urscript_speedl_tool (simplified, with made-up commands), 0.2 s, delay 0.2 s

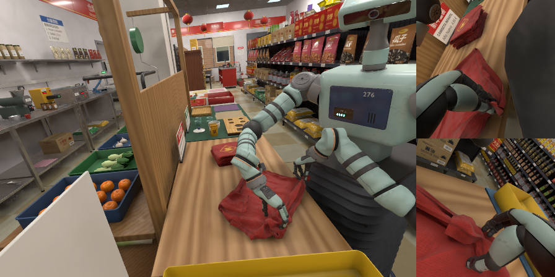R 160 488 482, 4 100 -3, 57 -5 -82, 49, tips 12 8 105, 18 70 105, 3 70 105. L 332 474 664, 7 100 -6, 80 -9 -60, 0, tips 10 -34 106, 19 -42 106, 4 -46 107. Base. Camera 1333, -4 37 93, 99 10 0

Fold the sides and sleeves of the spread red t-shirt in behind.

right: speedl(in_tool([0.001, -0.002, 0.008, 0.00, 0.00, 0.00]), a=5)
right: rq_move(99)
right: set_thumb([0.000, 0.000, 0.000])
right: set_index([0.000, 0.000, 0.000])
right: set_middle([0.000, 0.000, 0.000])
left: speedl(in_tool([0.000, 0.000, 0.000, 0.00, 0.00, 0.00]), a=5)
left: rq_move(255)
left: set_thumb([0.000, 0.000, 0.000])
left: set_index([0.000, 0.000, 0.000])
left: set_middle([0.000, 0.000, 0.000])
set_base([0.000, 0.000, 0.00])
